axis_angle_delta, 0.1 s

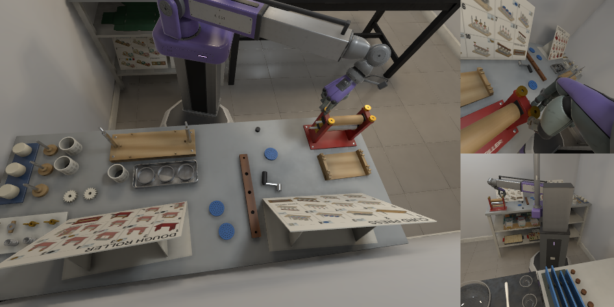R 342 660 1036, 0 0 -100, 67 -74 0, 18, tips 14 30 122, 23 63 122, 6 62 122, -8 29 64, -17 31 56. Base. Camera 933 317 1705, -44 -1 -90, -16 98 7

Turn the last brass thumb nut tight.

position: 0.3 -0.1 0.1; rotation: -0.01 0.00 1.00 8.4; gripper: 1.9; thumb: 0.0 0.0 0.0; index: 0.1 0.0 0.0; middle: 0.0 0.1 0.0; ring: 0.0 0.0 -0.1; little: 0.0 0.0 0.1
base: 0.0 0.0 0.0
